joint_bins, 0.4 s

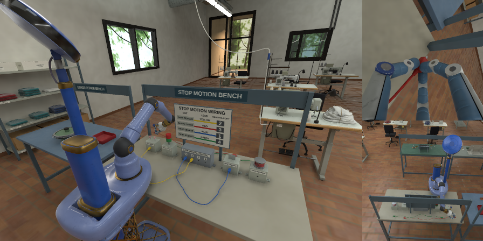R joints 1 54 1 80 -118 -57 116, 639 185 942, 11 75 -65, 90 20 39, 7, tips 0 -15 145, 3 1 140, -14 8 145. Torso joints 580. Base. Camera -511 -643 1604, 83 41 -37, 42 -91 -5

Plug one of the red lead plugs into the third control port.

140 93 160 201 200 161 79 0 128 128 128 130 128 129 128 127 128 128 128 128 128
